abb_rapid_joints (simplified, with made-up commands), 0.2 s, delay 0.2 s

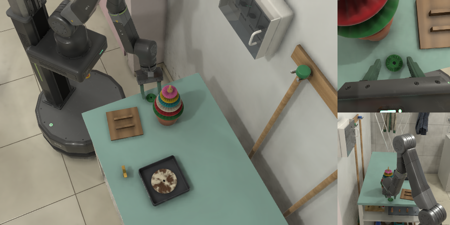R joints -1 43 119 -89 21 -43, 507 -75 32, 28 -35 -89, -77 -63 0, 62. Torso joints 441. Base. Camera 887 -887 1454, -17 47 -87, 91 42 5
MoveAbsJ [-0.7,43.2,118.9,-89.0,20.8,-43.0], v10, fine, tool0;
g_MoveTo 62.4;
Set_torso [441.2];
Set_base [0.0,0.0,0.0];

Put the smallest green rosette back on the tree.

MoveAbsJ [0.7,45.6,118.8,-96.5,20.5,-36.3], v150, fine, tool0;
Set_base [-0.1,0.1,0.0];
